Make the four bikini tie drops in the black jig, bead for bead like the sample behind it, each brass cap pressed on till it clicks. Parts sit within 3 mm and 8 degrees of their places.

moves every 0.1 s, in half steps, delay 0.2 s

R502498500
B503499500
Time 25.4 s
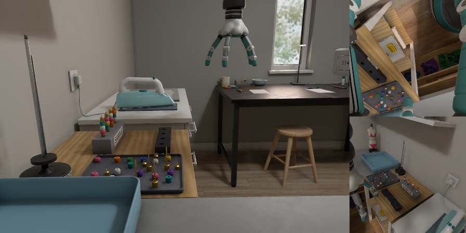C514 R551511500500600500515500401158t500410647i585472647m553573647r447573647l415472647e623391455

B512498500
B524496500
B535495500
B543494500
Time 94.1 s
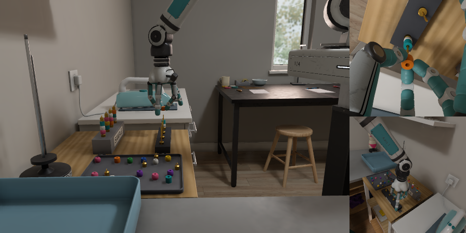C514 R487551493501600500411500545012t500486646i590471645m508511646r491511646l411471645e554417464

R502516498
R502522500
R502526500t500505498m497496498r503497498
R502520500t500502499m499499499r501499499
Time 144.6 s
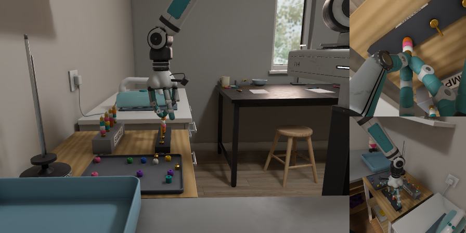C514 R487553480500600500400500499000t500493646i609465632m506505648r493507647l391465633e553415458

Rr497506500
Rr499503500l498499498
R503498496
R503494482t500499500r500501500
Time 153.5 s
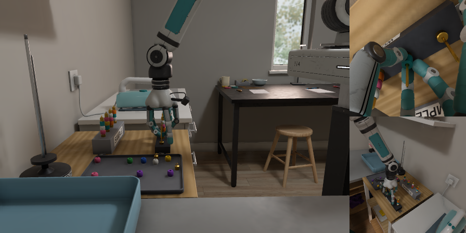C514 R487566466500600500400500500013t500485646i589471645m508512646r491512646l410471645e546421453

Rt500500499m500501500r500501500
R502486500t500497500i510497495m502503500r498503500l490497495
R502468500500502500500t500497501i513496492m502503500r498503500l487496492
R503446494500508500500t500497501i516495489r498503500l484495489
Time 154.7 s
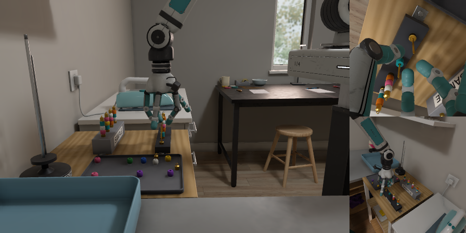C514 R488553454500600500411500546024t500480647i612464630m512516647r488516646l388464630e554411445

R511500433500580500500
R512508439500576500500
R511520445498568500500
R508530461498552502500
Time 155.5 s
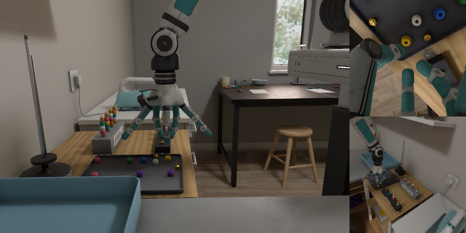C514 R492558429500600500497500600024t500480647i613463629m512516647r488516646l388464629e552413433

hold
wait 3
R501498504
hold
hold
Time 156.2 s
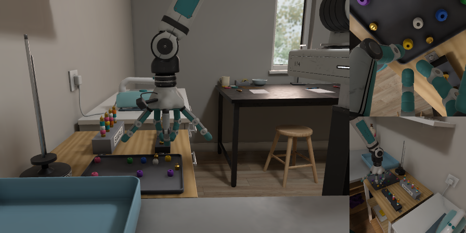C514 R493559428500600500500500600024t500480647i613463629m512516647r488516646l388464629e551413433

hold
R502514500
R502532502
R502544502
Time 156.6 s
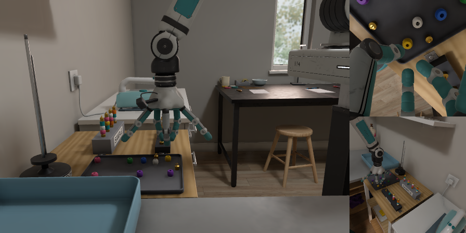C514 R492560428500600500500500600024t500480647i613463629m512516647r488516646l388464629e551413433

R502546502
R502538502
R504528503t500502500m499499500r500499500
R502516500t500505500m497496500r502496500
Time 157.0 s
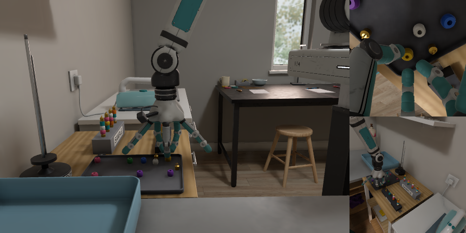C514 R493569429500600500500500600024t500480647i613463629m512516647r488516646l388464629e546419433

R502508500
Rt500504500r503496500
R502500502t500503499i499500500m498498499r502498499
Rt500506497i497501502m497496497r503496497l504501503
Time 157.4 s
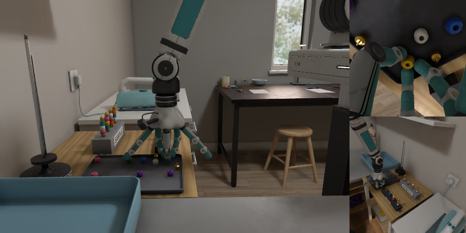C514 R493573429500600500500500600017t500484647i613463629m510513647r490513647l388464629e544422432

Rt500508495i494502505m495494496r504495496l506502505
Ri494502505l506502505
Rt500508496i495502504m495494497r504495497l506502505
R502496502i497501502m495494496l506502505
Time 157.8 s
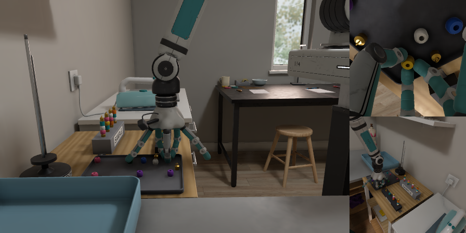C514 R493573429500600500500500600014t500486646i605466636m509512646r491512646l392465633e544422432

R500482508500492500500l506502504
R499462518500478500500l506502504
R497432534500460500500i502499499l506502504
R494408550500444500500l507502504
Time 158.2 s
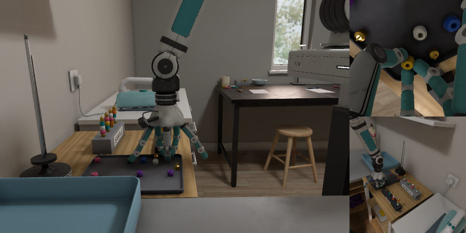C514 R492571430500600500495500600014t500486646i597468642m509512646r490513646l399467638e545421433

R492408562500430500500l507502504
R491424566500422500500l507502504
R491454568500420500500
R489480567500420500500
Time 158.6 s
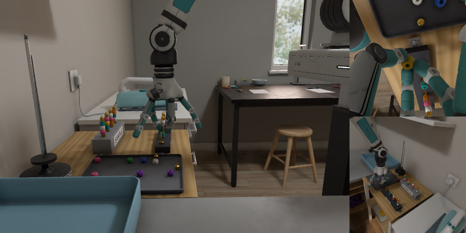C514 R491553441500600500452500588014t500486646i599467640m509512646r490513646l407470643e553411438

R491494568500418498500
R491498566500420500500
R492500562500426500500
R494500554502434500500
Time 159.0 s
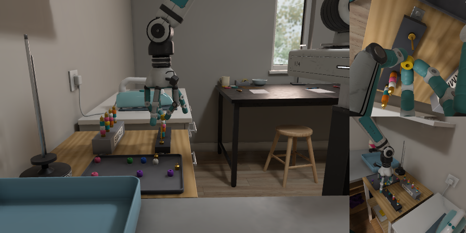C514 R488549455500600500410500544014t500486646i600467640m509512646r490513646l410471645e556409445

R496498540502452500500
R499498524500470500500
hold
hold
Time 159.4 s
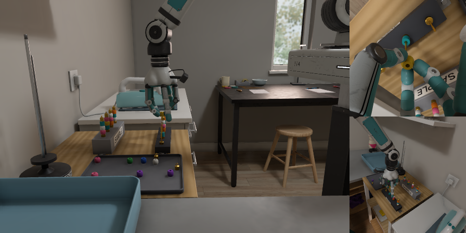C514 R487549465500600500400500503014t500486646i600467640m509512646r490513646l410471645e555411451

R502498500502500500500
hold
hold
hold
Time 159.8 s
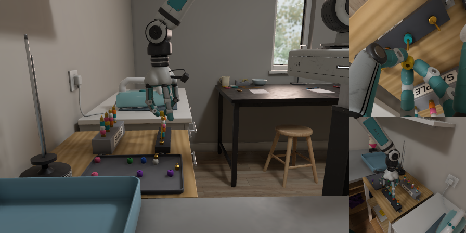C514 R487549466500600500400500500014t500486646i600467640m509512646r490513646l410471645e555411451

hold
hold
R502500498
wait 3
R502508500
R502518500
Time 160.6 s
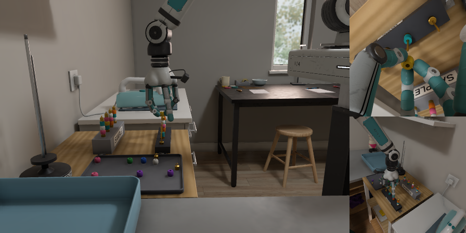C514 R487549466500600500400500500014t500486646i600467640m509512646r490513646l410471645e555411451

R502520500
R502518500
R502516500
R502518500m496495497r505494497l501500500
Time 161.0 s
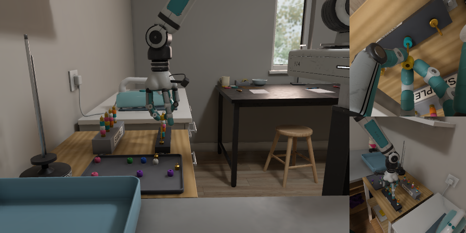C514 R487552466500600500400500500014t500486646i600467640m509512646r490513646l410471645e553413451

R502522500
R502528500
R502530500
R502528500t500506497m496496497r504496497
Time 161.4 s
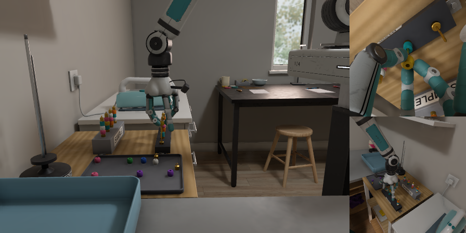C514 R487557466500600500400500500014t500486646i600467640m509512646r491512646l411471645e551416452

R502518500t500502499m499499499r501499499
R502508500t500499500m500501500r499500500
R502502500r499500500
Rt500499500m500501500r500501500
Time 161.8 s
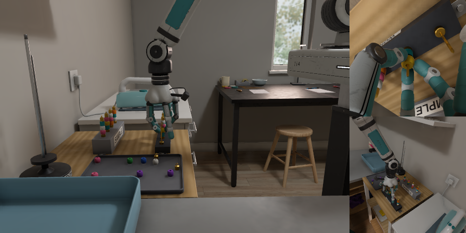C514 R487563466500600500400500500015t500486646i600467640m509513647r490513647l411471645e548419453

Rm501501500r500501500
Rt500497500m502503500r498503500
R502498500t500497500
R502486500t500497500i503499498l494498497
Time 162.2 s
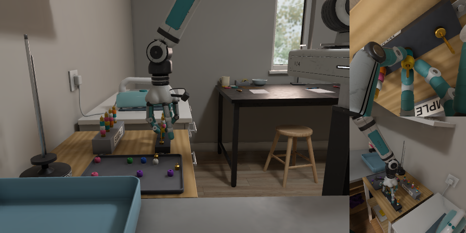C514 R487563466500600500400500500018t500484646i600467640m510514647r490514647l411471645e548419453

R500470498500498500500t500498500i507498494m501501500l487496493
R491448484500494500500i510497492l487496492
R480430466500486500500r501500500l487496491
R465440440500476500500i506498495l489497492
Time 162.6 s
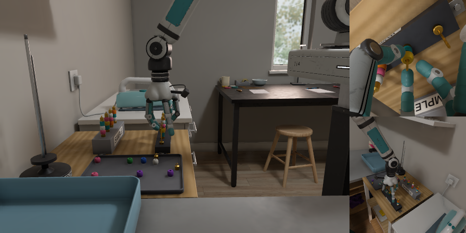C514 R487559465500600500400500499024t500481646i603466638m512516647r488516647l403468641e549418452

R449464419498468500500i504499496l490497492
R437484402498462500500i504499496
R435494396500458500500
R435498394500456500500
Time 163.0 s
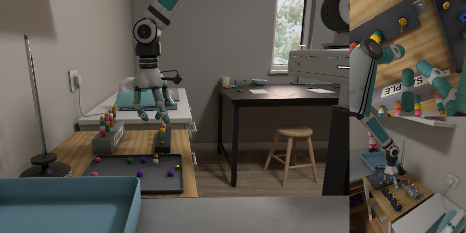C514 R479549454500600500401500483024t500480646i609464632m512516646r488516647l391465632e551414445

R435498394500458502500l499500499
R435502394498458502500
R435508396498458502500
R437526402500460502500
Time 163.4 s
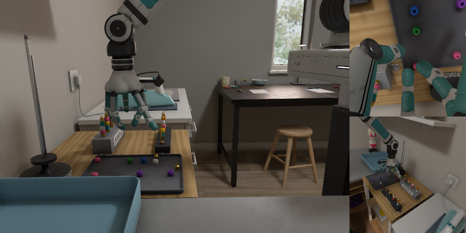C514 R464548430500600501412501453024t500480646i609465632m512516646r489516647l388464629e544422434

R443544414500464502500
R459548437498474500500
R477536461498484502500
R491518482500492502500
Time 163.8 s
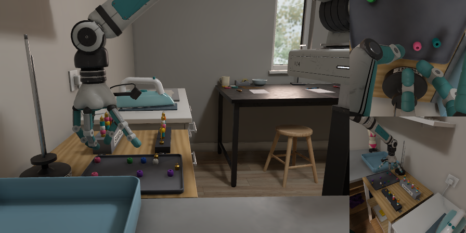C514 R451554409500600501430501429024t500480646i609465632m512516647r489516647l387464629e536438424

R498504498500498502500
hold
hold
hold
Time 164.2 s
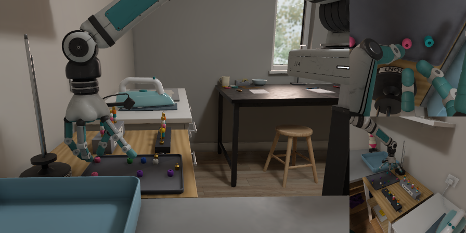C514 R447559403500600500436500423024t500480646i609465632m512516647r489516647l387464629e534445421

R502498502
hold
R501498504
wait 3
R502512502
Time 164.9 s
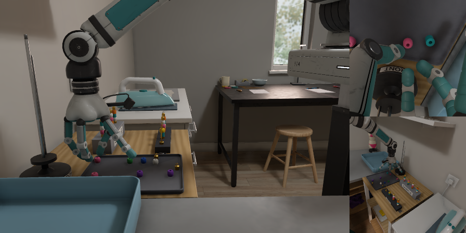C514 R447559403500600500436500423024t500480646i609465632m512516647r489516647l387464629e534445421

R502530500
R502544500
R502546502
R502538502
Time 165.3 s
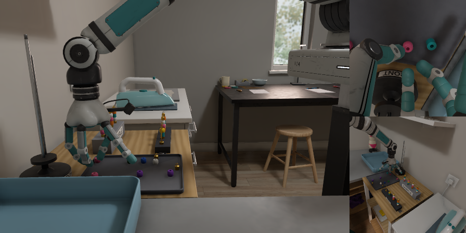C514 R447563403500600500436500423024t500480646i609465632m512516647r489516647l387464629e533447421

R502528502t500501500m499499500r501498500
R502516502t500505500m497496500r503496500
R502508502r503495500
Rt500505500m497496500
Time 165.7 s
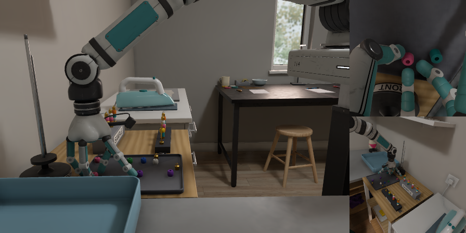C514 R447572403500600500436500423023t500480646i609465632m512516647r489516647l387464629e531453420

Rt500503499i503499497m498497499r502497499l501500501
Rt500505497i501500499m497496497r503495497l502501502
Rt500508495i497501502m496494495r505494495l505501504
Ri495502504m496495496l506502505
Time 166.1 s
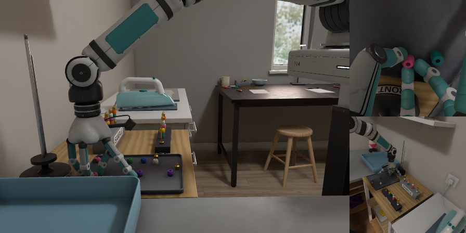C514 R447573403500600500436500423014t500485647i609465632m509513647r491512647l387464629e531454420

Rt500508496i495501504m496494497r504494496l506502505
R504496503i497501502r504494497l506502505
R508488510500502500500l506502504
R513476519500506500500i499500501l506502504
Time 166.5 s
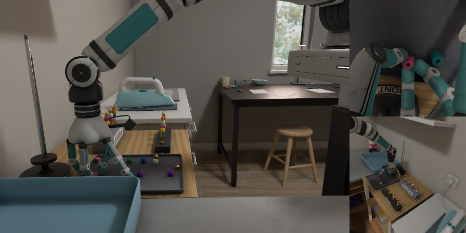C514 R447573403500600500436500423012t500486646i602467639m509512646r492511646l393465634e531454420

R522454535500514500500i497501502l506502504
R532436553500520500500i496501502l506502504
R544420570500526500500i498501501l506502504
R551418581500532500500i497501501l506502504
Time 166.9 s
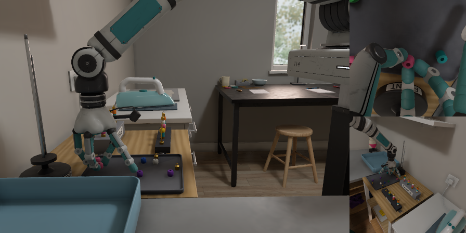C514 R450566409500600500430500428012t500486646i599468640m509512646r492511646l401468639e533447422

R557432586500534500500i496501502l506502503
R556452588500534498500i495501503l506502503
R556472588500534498500i495502503
R556488588500536498500
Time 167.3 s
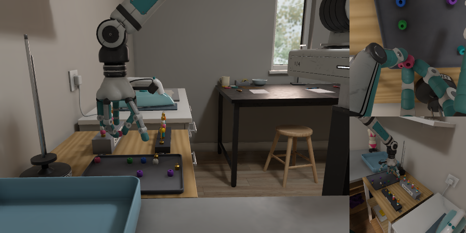C514 R462551426499600500415499447012t500486646i594469643m509512646r492511646l408470644e541427431

R557496586500536498500i499501500
R557498586500534500500
R555498586500532500500i499500500
R553498584500532500500
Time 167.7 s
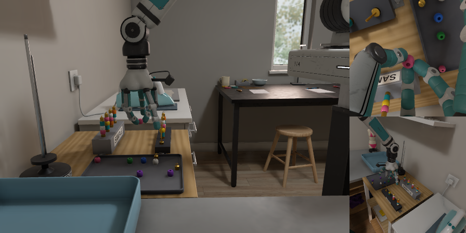C514 R472549443500600500405500468012t500486646i591471645m509512646r492511646l411471645e548417440

R547500572500530498500
R540498559500524498500
R527498540502516500500
R515498525502508500500
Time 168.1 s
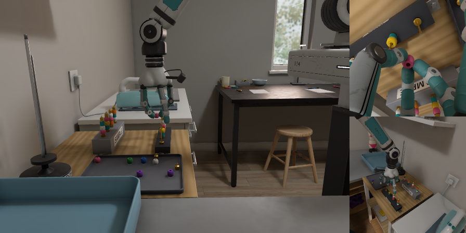C514 R484549462500600499400500494012t500486646i590471645m509512646r492511646l411471645e553412448

R508498510500504500500
R504498503
hold
hold
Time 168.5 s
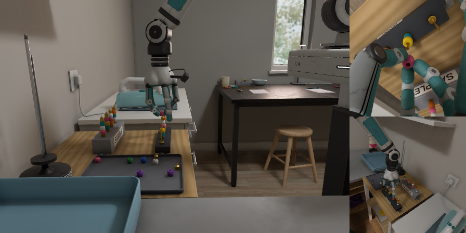C514 R487548466500600500400500500012t500486646i590471645m509512646r492511646l411471645e555411451

hold
hold
R502498498
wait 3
R502510500
R502520502
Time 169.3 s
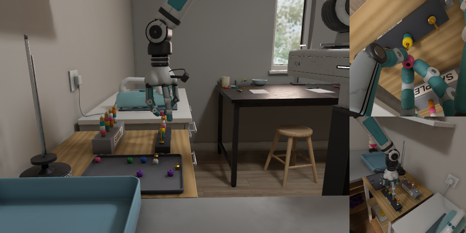C514 R487548466500600500400500500012t500486646i590471645m509512646r492511646l411471645e555411451

R502522502
R502518500
R502516500
R502516500
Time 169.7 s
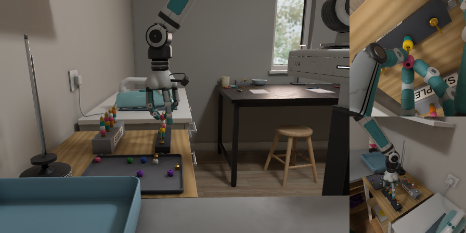C514 R487552466500600500400500500012t500486646i590471645m509512646r492511646l411471645e553413452

R502522500
R502526500t500506497m497496497r502495497
R502518500t500502499m499498499r501498499
R502508500t500499500m500501500r500501500
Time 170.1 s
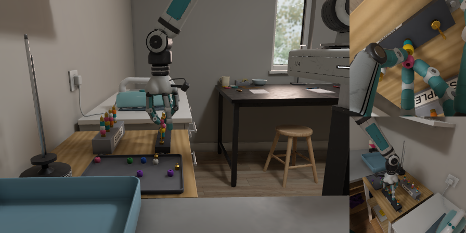C514 R487556466500600500400500500012t500486646i590471645m509512646r492511646l411471645e551415452

Rm501501500r500501500
Rt500499500
Rm501501500r499501500
Rt500497500m502502500r498503500
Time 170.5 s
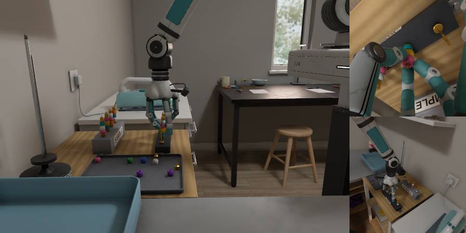C514 R487559466500600500400500500015t500484646i590471645m509513646r491512647l411471645e549417452

hold
R502488498i508498496m501502500r498503500l492497496
R503474494500504500500t500499500i513496492l487496492
R506466479500516500500t500499500i513496492r499501500l484495490
